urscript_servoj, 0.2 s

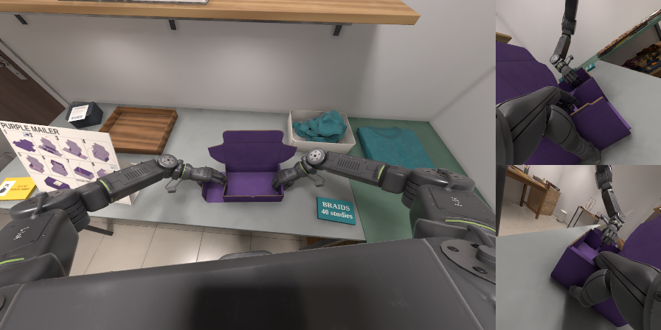R joints 46 52 -83 86 122 -50 -82, 393 -169 16, -18 18 -97, 2 98 18, 3, tips 14 33 103, 15 49 104, 3 49 103, -10 48 102, -25 51 92. L joints 49 42 -86 76 137 -50 -95, 430 104 29, -14 -37 -92, 0 93 -37, 78, tips 13 7 104, 18 -83 105, 3 -83 105, -10 -83 103, -23 -84 88. Torso joints 806. Base. Head -6 57. Camera 120 -5 662, 54 -5 -84, -10 -100 0
servoj([0.8017, 0.9044, -1.4482, 1.4935, 2.1229, -0.8734, -1.4382]) # right
rq_move(245) # right
set_thumb([0.014, 0.033, 0.103]) # right
set_index([0.015, 0.049, 0.104]) # right
set_middle([0.003, 0.049, 0.103]) # right
set_ring([-0.010, 0.048, 0.102]) # right
set_little([-0.025, 0.051, 0.092]) # right
servoj([0.8603, 0.7379, -1.4963, 1.3314, 2.3955, -0.8667, -1.6612]) # left
rq_move(9) # left
set_thumb([0.013, 0.007, 0.104]) # left
set_index([0.018, -0.083, 0.105]) # left
set_middle([0.003, -0.083, 0.105]) # left
set_ring([-0.010, -0.083, 0.103]) # left
set_little([-0.023, -0.084, 0.088]) # left
set_torso([0.806])
set_base([0.000, 0.000, 0.0000])
set_head([-0.0982, 1.0015])

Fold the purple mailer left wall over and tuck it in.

servoj([0.7925, 0.8920, -1.4446, 1.4628, 2.1425, -0.8892, -1.4502]) # right
rq_move(255) # right
set_thumb([0.016, 0.059, 0.089]) # right
set_index([0.017, 0.030, 0.095]) # right
set_middle([0.004, 0.043, 0.100]) # right
set_ring([-0.010, 0.045, 0.100]) # right
servoj([0.8939, 0.7397, -1.5273, 1.3626, 2.3592, -0.8409, -1.5963]) # left
rq_move(59) # left
set_thumb([0.013, 0.000, 0.105]) # left
set_index([0.018, -0.080, 0.106]) # left
set_middle([0.003, -0.081, 0.105]) # left
set_ring([-0.010, -0.078, 0.103]) # left
set_little([-0.023, -0.079, 0.090]) # left
set_base([0.000, 0.000, -0.0001])
